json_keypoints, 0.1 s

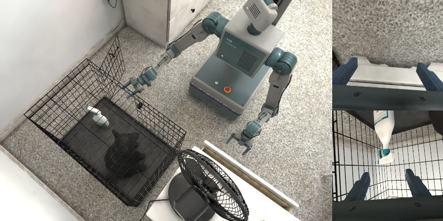R 656 -482 323, 82 -38 -43, 42 91 1, 66. L 509 306 247, 44 0 -90, 0 100 0, 110. Camera 1099 132 1742, -32 -21 -92, -60 80 3
{"right": {"points": [558.0, -436.1, 373.6, 638.2, -520.8, 322.3, 674.6, -443.1, 322.8]}, "left": {"points": [457.1, 306.0, 354.8, 509.2, 370.6, 246.6, 509.5, 240.6, 247.1]}}

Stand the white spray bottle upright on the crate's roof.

{"right": {"points": [558.1, -436.1, 374.2, 638.4, -520.8, 322.9, 674.9, -443.0, 323.4]}, "left": {"points": [456.5, 306.3, 335.8, 508.6, 371.1, 227.5, 509.0, 241.1, 228.0]}}
